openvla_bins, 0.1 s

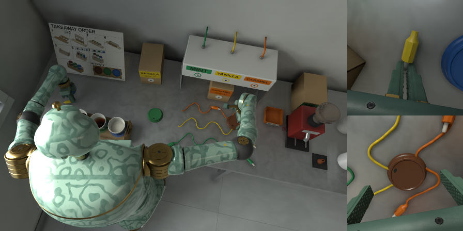R 343 13 1284, -2 37 93, -9 -93 36, 110. L -590 -91 1369, 5 64 77, -19 -75 64, 7. Base. Camera 1277, 1 -37 -93

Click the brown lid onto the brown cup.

128 128 128 128 128 128 255 129 130 129 119 128 124 12 128 128 128
